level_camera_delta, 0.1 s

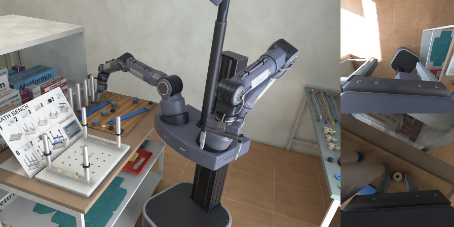R -445 873 1777, -24 97 -4, -18 0 98, 42. L 214 552 782, 0 100 0, -91 0 42, 110. Base. Camera 1618, 4 47 88, 100 -8 0

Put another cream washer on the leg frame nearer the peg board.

R500500500500500500460 L500500500 B500500500
